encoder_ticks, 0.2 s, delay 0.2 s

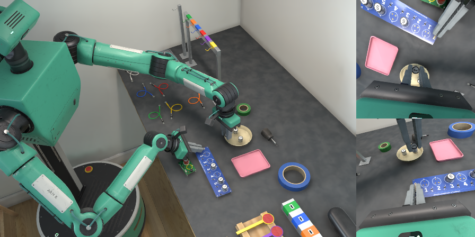R joints 45 19 -60 102 -159 63 35, 655 45 28, 66 42 -62, 54 -84 0, 4. L joints 73 11 -59 57 60 -100 86, 759 95 76, 2 -2 -100, -75 66 -3, 18. Torso joints 571. Camera 898 -802 1146, -24 65 -73, 97 24 -11
2558,2261,1364,3204,237,2760,2446,4,2874,2173,1373,2692,2735,914,3029,18,571

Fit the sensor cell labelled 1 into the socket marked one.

2558,2261,1364,3204,237,2760,2446,0,2902,2131,1315,2651,2765,868,2715,0,571
